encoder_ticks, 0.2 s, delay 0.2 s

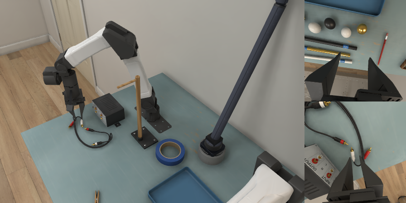R joints -38 16 105 60 85 69, 341 -446 43, 3 9 -100, 95 -30 0, 23. L joints 1 21 80 75 89 -1, 398 292 112, 5 -3 -100, 4 100 -2, 75. Camera 559 381 831, -44 -61 -66, -81 59 0
1617,2232,3245,2735,3011,2837,23,2058,2292,2964,2900,3056,2035,75

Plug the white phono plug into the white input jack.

1606,2232,3292,2702,3006,2849,20,2058,2292,2964,2900,3056,2035,75
